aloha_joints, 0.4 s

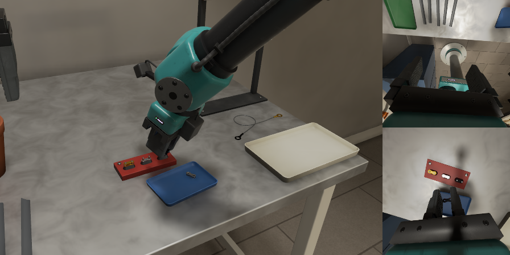R joints -20 53 94 -36 22 16, 727 -4 74, 31 21 -93, 55 -84 -1, 20. L joints -12 20 105 -22 61 24, 561 255 291, 0 0 -100, 0 -100 0, 94. Camera 226 173 423, 78 -37 -51, -40 -91 4
[-0.213, 0.345, 1.837, -0.391, 1.070, 0.422, 1.00, -0.341, 0.929, 1.642, -0.632, 0.379, 0.274, 0.21]

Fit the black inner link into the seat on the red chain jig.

[-0.213, 0.345, 1.837, -0.391, 1.070, 0.422, 1.00, -0.322, 0.990, 1.558, -0.925, 0.468, 0.903, 0.00]
